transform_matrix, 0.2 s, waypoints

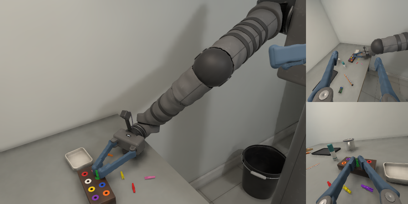R 685 -306 49, 94 33 -9, 33 -94 0, 6. L 450 11 420, 39 -85 -36, -90 -28 -33, 124. Camera 876 202 566, -52 -69 -49, -80 60 0
right matrix: 0.083 0.334 0.939 0.685 0.026 -0.943 0.333 -0.306 0.996 -0.003 -0.087 0.049; gripper: 0.006
left matrix: -0.177 -0.902 0.395 0.450 -0.453 -0.281 -0.846 0.011 0.874 -0.329 -0.358 0.420; gripper: 0.124

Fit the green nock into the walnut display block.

right matrix: 0.083 0.334 0.939 0.684 0.026 -0.943 0.333 -0.306 0.996 -0.003 -0.087 0.047; gripper: 0.007
